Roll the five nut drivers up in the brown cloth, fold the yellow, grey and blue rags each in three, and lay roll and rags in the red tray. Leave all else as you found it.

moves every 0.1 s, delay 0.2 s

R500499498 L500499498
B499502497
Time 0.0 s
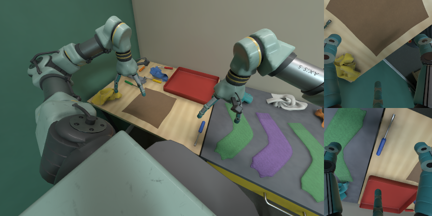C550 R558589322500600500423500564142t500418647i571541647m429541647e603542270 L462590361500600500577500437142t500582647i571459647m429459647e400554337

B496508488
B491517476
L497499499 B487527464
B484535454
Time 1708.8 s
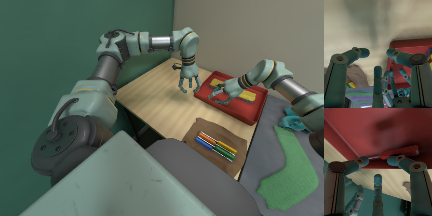C550 R569604356455585528478520405042t500471647i525515646m475514647e598553268 L536596364523597492522503598039t500528647i524486647m476486646e453539358

hold
hold
hold
R500500499i503501502
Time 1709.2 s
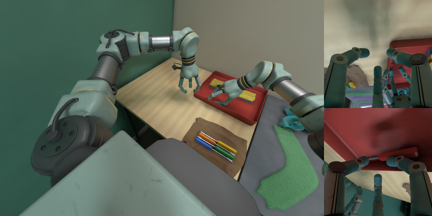C550 R569605356455585528478520405040t500471647i523514646m475514647e598554268 L536596364523597492522503598039t500528647i524486647m476486646e453539358

R501500500i504501502
R502500501
R503500502i506501502
R503500502
R503500502i507501502
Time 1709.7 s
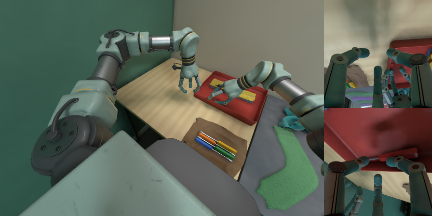C550 R569605356455585528478520405040t500471647i522514646m475514647e598554269 L536596364523597492522503598039t500528647i524486647m476486646e453539358

R503500502
R503500502i508501502
R503500502
R503500502i508502502
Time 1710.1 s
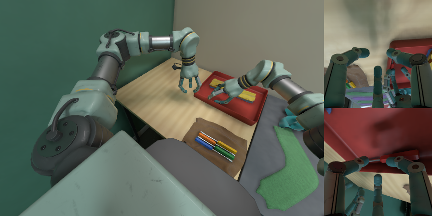C550 R570605358455585528478520405040t500471647i523514646m475514647e596554270 L536596364523597492522503598039t500528647i524486647m476486646e453539358

R503501501
R502500501i504503501
Ri497500499
Ri495499499
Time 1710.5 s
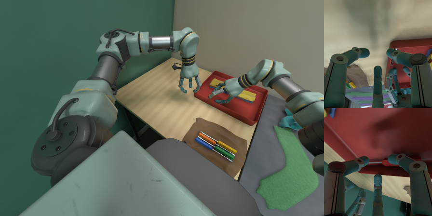C550 R571606359455585528478520405044t500471647i529515648m475514647e594554271 L536596364523597491522503598039t500528647i524486647m476486646e453539358

R500498498
hold
Ri499500499
Rt500496500i502502499m497502500
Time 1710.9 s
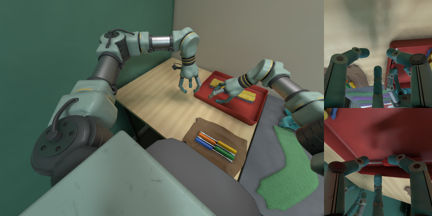C550 R572606359455585528478520405042t500471647i526514647m475514647e593554272 L536596364523597492522503598039t500528647i524486647m476486646e453539358

R499498497t500488500i510506500m489506500 L498498498500499501500
R498497497t500480500i517510500m483510500 L495498497
R498495498t500480500i518510500m482511500 L492498497500499501500
R498494498 L490498496500499501500
R498494498 L489498496
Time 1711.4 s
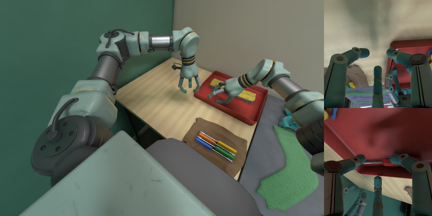C550 R572606359455585528478520405062t500460647i533519647m467519647e593553272 L536596364522597492521504598039t500528647i524486647m476486646e453539358

R498494498 L488498496500499502500
R498494498i501501500 L488499496500499502500
R497494498500500499500 L488499496500498502500
R497495498 L488499496
